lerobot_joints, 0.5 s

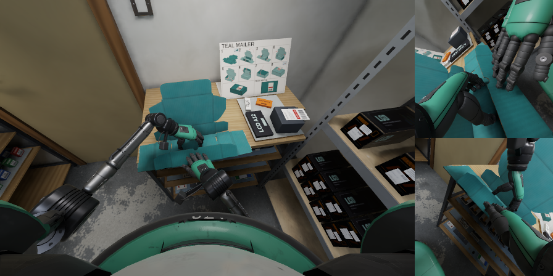R joints -16 6 -40 118 -15 -64 15, 293 33 837, 0 1 -100, 90 43 1, 30, tips 55 104 75, 27 143 97, 6 155 100, -18 145 97, -40 123 85. L joints 24 24 -33 86 61 -69 -55, 447 78 837, 1 0 -100, -21 98 -1, 73, tips 15 -3 124, 21 -91 125, 3 -91 125, -13 -91 122, -27 -93 108. Torso joints 361. Base. Head 0 53. Camera 83 -1 1410, 59 0 -81, 0 -100 0
{"right_j1.pos": -15.6, "right_j2.pos": 6.4, "right_j3.pos": -39.9, "right_j4.pos": 118.0, "right_j5.pos": -14.6, "right_j6.pos": -64.5, "right_j7.pos": 14.6, "right_grip.pos": 31, "right_thumb_x.pos": 55.1, "right_thumb_y.pos": 104.0, "right_thumb_z.pos": 74.7, "right_index_x.pos": 26.7, "right_index_y.pos": 143.5, "right_index_z.pos": 96.8, "right_middle_x.pos": 5.7, "right_middle_y.pos": 154.8, "right_middle_z.pos": 99.9, "right_ring_x.pos": -18.0, "right_ring_y.pos": 144.7, "right_ring_z.pos": 96.9, "right_little_x.pos": -40.2, "right_little_y.pos": 122.6, "right_little_z.pos": 85.1, "left_j1.pos": 23.5, "left_j2.pos": 24.2, "left_j3.pos": -33.2, "left_j4.pos": 86.0, "left_j5.pos": 61.1, "left_j6.pos": -69.0, "left_j7.pos": -55.1, "left_grip.pos": 76, "left_thumb_x.pos": 14.7, "left_thumb_y.pos": -2.6, "left_thumb_z.pos": 124.3, "left_index_x.pos": 20.5, "left_index_y.pos": -90.8, "left_index_z.pos": 125.4, "left_middle_x.pos": 3.3, "left_middle_y.pos": -91.1, "left_middle_z.pos": 125.5, "left_ring_x.pos": -12.7, "left_ring_y.pos": -90.8, "left_ring_z.pos": 121.9, "left_little_x.pos": -27.5, "left_little_y.pos": -92.6, "left_little_z.pos": 108.0, "t1.pos": 361.3, "forward.pos": 0.0, "left.pos": 0.0, "turn_left.pos": 0.0, "pan.pos": -0.1, "tilt.pos": 52.6}

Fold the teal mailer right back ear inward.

{"right_j1.pos": -13.4, "right_j2.pos": 9.4, "right_j3.pos": -41.0, "right_j4.pos": 119.2, "right_j5.pos": -11.8, "right_j6.pos": -66.3, "right_j7.pos": 15.1, "right_grip.pos": 31, "right_thumb_x.pos": 55.1, "right_thumb_y.pos": 103.5, "right_thumb_z.pos": 74.6, "right_index_x.pos": 26.7, "right_index_y.pos": 144.3, "right_index_z.pos": 96.1, "right_middle_x.pos": -1.7, "right_middle_y.pos": 152.8, "right_middle_z.pos": 102.7, "right_ring_x.pos": -18.0, "right_ring_y.pos": 145.0, "right_ring_z.pos": 96.5, "right_little_x.pos": -40.2, "right_little_y.pos": 122.6, "right_little_z.pos": 85.2, "left_j1.pos": 23.9, "left_j2.pos": 23.9, "left_j3.pos": -34.1, "left_j4.pos": 84.6, "left_j5.pos": 60.2, "left_j6.pos": -69.7, "left_j7.pos": -54.8, "left_grip.pos": 74, "left_thumb_x.pos": 14.7, "left_thumb_y.pos": -3.3, "left_thumb_z.pos": 124.0, "left_index_x.pos": 20.5, "left_index_y.pos": -91.0, "left_index_z.pos": 125.4, "left_middle_x.pos": 5.3, "left_middle_y.pos": -85.2, "left_middle_z.pos": 126.5, "left_ring_x.pos": -12.7, "left_ring_y.pos": -91.3, "left_ring_z.pos": 121.9, "left_little_x.pos": -27.2, "left_little_y.pos": -93.2, "left_little_z.pos": 108.1, "t1.pos": 360.7, "forward.pos": 0.0, "left.pos": 0.0, "turn_left.pos": 0.0, "pan.pos": 0.1, "tilt.pos": 52.5}
